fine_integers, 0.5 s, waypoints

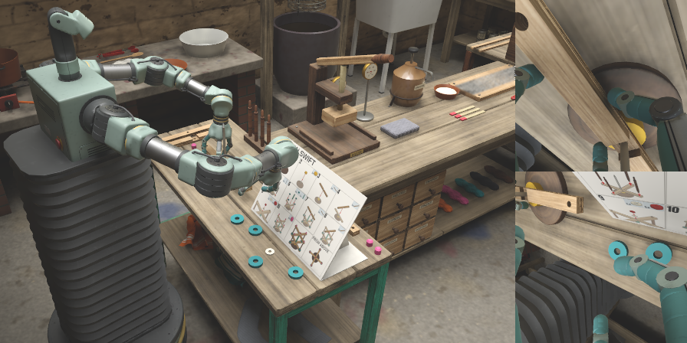R 441 -391 937, 5 56 -83, -50 -70 -51, 102, tips 0 -85 146, 20 12 147, -60 34 147. L 535 -17 827, -12 0 -99, 99 -13 -11, 84, tips 0 16 147, 57 -35 147, -57 -34 147. Base. Camera -444 -1514 1959, 51 65 -56, 78 -62 -1
44070,-39080,93718,-24599,6786,1414,10205,0,-8518,14584,1988,1157,14663,-5987,3410,14702,53452,-1743,82686,-22989,-20259,1367,8380,0,1608,14727,5734,-3471,14663,-5707,-3429,14674,0,0,0

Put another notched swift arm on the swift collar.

44066,-39075,93725,-24599,6784,1413,10191,0,-8488,14608,1990,1196,14678,-5989,3422,14694,53487,-1771,86174,-22988,-20260,1365,8127,0,1538,14652,5657,-3239,14646,-5636,-3360,14699,0,0,0
